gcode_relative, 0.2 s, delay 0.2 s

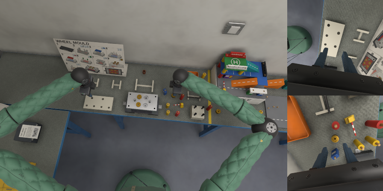R 744 -210 94, 0 0 -100, -99 11 0, 44. L 709 308 172, 0 0 -100, 99 -10 0, 42. Base. Camera 280 -7 1248, 35 0 -94, 0 -100 0

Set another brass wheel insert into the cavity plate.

T1 G91 G1 X0.0 Y0.0 Z-12.2
